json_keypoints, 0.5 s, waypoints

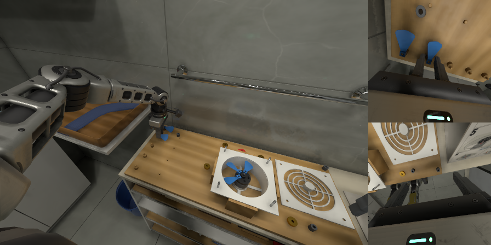R 369 -354 970, 0 0 -100, 0 -100 0, 110. L 544 313 847, -1 9 -100, -99 -11 0, 23. Base. Camera 120 30 1322, 73 27 -63, 35 -94 0
{"right": {"points": [368.5, -353.6, 1089.8, 368.7, -288.5, 969.8, 368.7, -418.5, 969.8]}, "left": {"points": [544.8, 301.9, 966.1, 522.4, 310.3, 846.6, 565.3, 314.9, 846.7]}, "base": [0.0, 0.0, 0.000]}

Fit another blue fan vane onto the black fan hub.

{"right": {"points": [368.1, -353.8, 1090.0, 368.8, -288.6, 970.1, 368.7, -418.6, 970.0]}, "left": {"points": [545.9, 302.6, 972.1, 529.7, 311.4, 852.6, 558.7, 314.5, 852.5]}, "base": [-0.7, 0.1, 0.000]}
